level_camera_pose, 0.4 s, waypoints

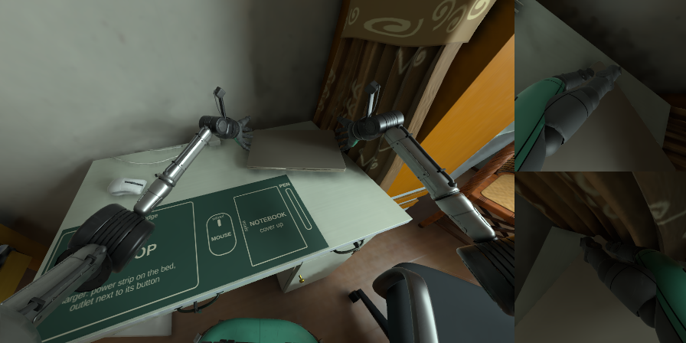R 252 367 541, -68 52 51, 73 46 51, 32, tips 68 87 86, 32 131 109, 6 137 117, -21 133 109, -46 112 94. L 13 364 564, 92 24 31, 39 -66 -64, 34, tips 69 -88 87, 32 -133 108, 6 -141 114, -27 -136 105, -53 -114 91. Base. Head 2 34. Camera 1221, -1 72 69, 100 1 0
R563592385432552551573546551032t500500500i500500500m500500500r500500500l500500500 L503591391592524531539434436034t500500500i500500500m500500500r500500500l500500500 B500500500 E500500

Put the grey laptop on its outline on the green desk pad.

R551584377426547549568551554033i500503496m499502498r505474514l507479512 L502581381594514530531430436034i500498498r507526516l508524515
